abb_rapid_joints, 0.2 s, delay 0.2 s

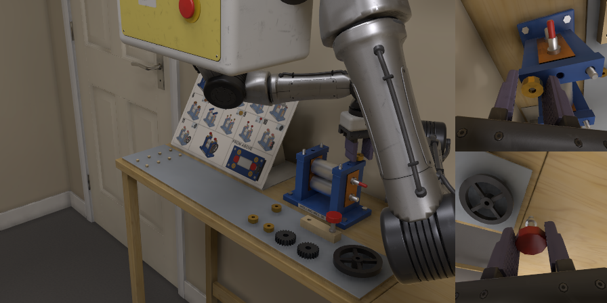R joints -14 33 -21 123 25 -96 4, 273 -261 138, 0 1 -100, 50 -87 0, 34. L joints 32 5 -58 85 29 -98 123, 440 -28 159, 1 0 -100, -90 43 0, 32. Torso joints 624. Base. Camera -568 -680 668, 61 68 -40, 75 -67 1
T_ROB_R: MoveAbsJ [-13.8,33.4,-20.6,123.4,24.9,-95.6,3.7], vmax, fine, tool0;
T_ROB_R: g_MoveTo 34.2;
T_ROB_L: MoveAbsJ [32.0,4.8,-58.4,85.1,29.1,-98.2,122.5], vmax, fine, tool0;
T_ROB_L: g_MoveTo 32.5;
Set_torso [624.3];
Set_base [0.0,0.0,0.0];

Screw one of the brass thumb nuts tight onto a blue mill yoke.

T_ROB_R: MoveAbsJ [-13.7,33.4,-20.6,123.5,24.9,-95.8,3.8], vmax, fine, tool0;
T_ROB_R: g_MoveTo 0.0;
T_ROB_L: MoveAbsJ [31.4,4.3,-57.3,85.0,28.5,-98.8,126.8], vmax, fine, tool0;
T_ROB_L: g_MoveTo 15.5;
